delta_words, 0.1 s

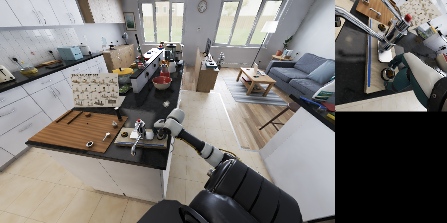R -46 568 466, 1 100 0, -81 1 59, 47, tips 15 16 124, 24 78 126, 6 77 125, -10 41 64, -22 39 56. Base. Head -42 38. Camera 624, 0 63 78, 100 0 0

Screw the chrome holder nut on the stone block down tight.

R left 1 tipnear 1 ccw 26 tipleft 1 close 1t500500500i500500500m500500500r500500501l501500502
